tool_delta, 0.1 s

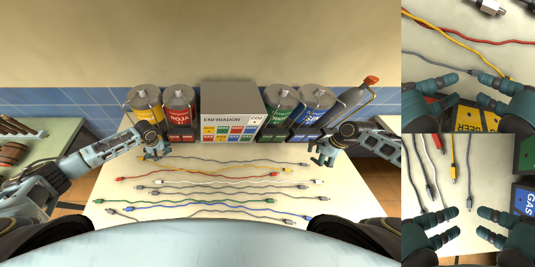R 541 599 267, 0 100 0, 15 0 99, 25, tips 19 -21 109, 19 21 109, -19 21 109, -19 -21 109. L -218 656 308, 0 100 0, -95 0 -31, 26, tips 19 21 109, 19 -21 109, -19 -21 109, -19 21 109. Base. Head 0 56. Camera 717, 0 83 56, 100 0 0

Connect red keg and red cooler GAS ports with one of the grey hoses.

R500501514500500500501t500500500i500500500m500500500r500500500 L500499493501500466499t500500500i500500500m500500500r500500500 B500500500
